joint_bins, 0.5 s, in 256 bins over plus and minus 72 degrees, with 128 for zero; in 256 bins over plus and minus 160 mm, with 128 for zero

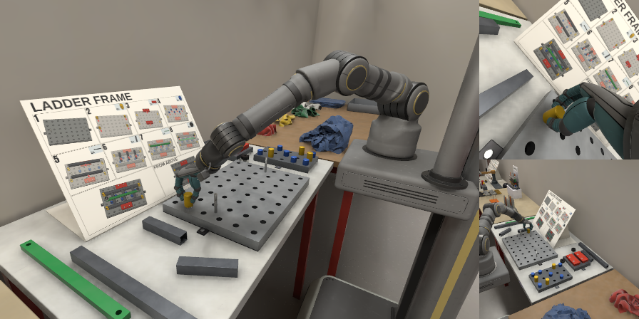R joints -58 67 -12 59 -36 37 82, 501 427 33, 5 -1 -100, 100 0 5, 17, tips 13 25 104, 20 54 104, 6 55 105. Torso joints 592. Base. Camera 89 883 388, 46 -81 -37, -86 -50 3

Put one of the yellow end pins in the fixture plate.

128 130 128 127 128 128 128 62 127 118 131 129 132 129 129 136 130 128 128 128 128
